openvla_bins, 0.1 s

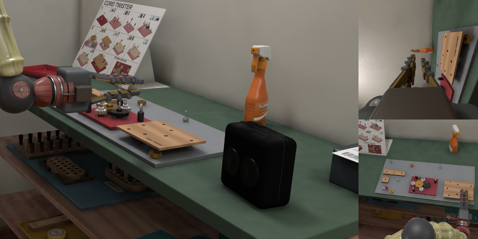R -111 -77 1242, 80 -9 60, -9 96 26, 16. Base. Camera 435, 7 -96 -26

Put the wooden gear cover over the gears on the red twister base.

127 143 131 128 128 128 31 128 128 128
